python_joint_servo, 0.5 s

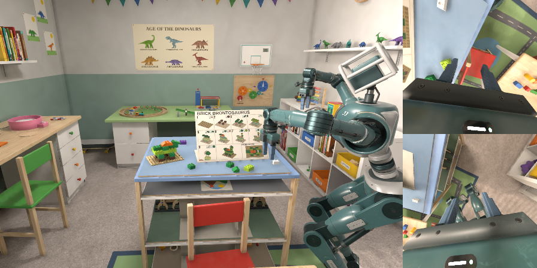R joints 149 58 -115 119 -53 101 -100, 323 -248 277, 0 -3 -100, -38 -92 2, 54. L joints 119 54 -117 109 -75 83 93, 428 253 115, -1 -1 -100, -68 73 0, 54. Torso joints 258. Base. Camera 216 1397 584, 43 -85 -31, -89 -46 0
right.servo_j([2.597, 1.007, -2.004, 2.070, -0.919, 1.757, -1.750])
right.gripper.move(0.054)
left.servo_j([2.071, 0.948, -2.035, 1.907, -1.301, 1.440, 1.620])
left.gripper.move(0.054)
torso.move(0.258)
base.move(0.000, 0.000, 0.000)

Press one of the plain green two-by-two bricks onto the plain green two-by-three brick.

right.servo_j([2.596, 1.008, -2.005, 2.071, -0.920, 1.756, -1.750])
left.servo_j([1.851, 0.590, -2.011, 1.192, -1.246, 1.409, 1.650])
